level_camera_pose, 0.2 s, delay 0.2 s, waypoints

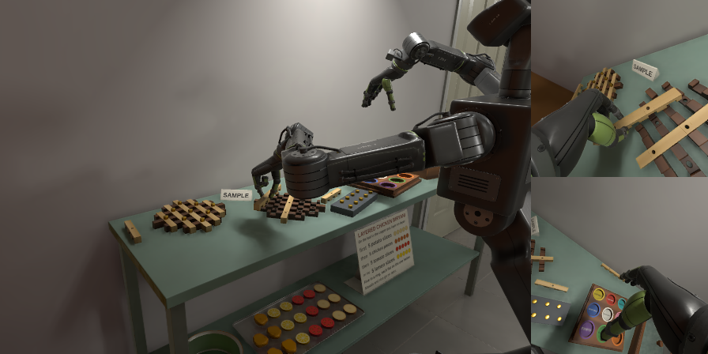R 399 156 1252, 0 100 1, -60 -1 80, 96, tips 15 -12 123, 21 106 124, 4 106 125, -13 107 122, -28 104 102. L 2 402 1024, 0 100 2, 94 1 -35, 6, tips 15 -31 124, 16 -60 125, 6 -45 63, -10 -42 56, -22 -42 51. Base. Camera 484, 0 32 95, 100 0 0
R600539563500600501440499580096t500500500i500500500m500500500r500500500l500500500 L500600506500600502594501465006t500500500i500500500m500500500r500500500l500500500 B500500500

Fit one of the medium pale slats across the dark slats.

R600539563500600500440500580096 L508606521500600503598501479000t501491498i501508498l501501500
